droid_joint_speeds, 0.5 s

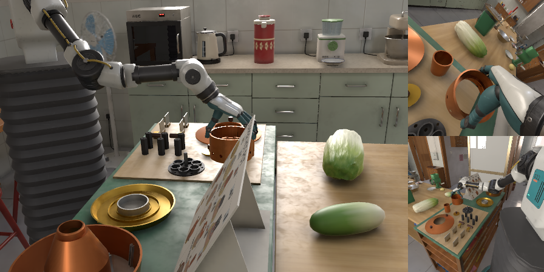R joints 21 47 65 42 -55 2, 486 -621 128, 0 0 -100, 94 -34 0, 96, tips 16 -22 117, 22 117 118, 4 116 120, -13 113 118, -28 107 100. Torso joints 444. Base. Camera 37 -1675 567, 30 88 -36, 94 -34 -4

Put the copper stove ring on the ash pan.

[-0.01, 0.01, 0.01, 0.01, 0.00, 0.01, 0.00, -0.002, -0.003, 0.000, -0.003, -0.002, -0.002, 0.002, -0.002, -0.001, 0.001, -0.003, 0.001, 0.000, 0.000, 0.000, 0.000, 0.000, 0.000, 0.000]
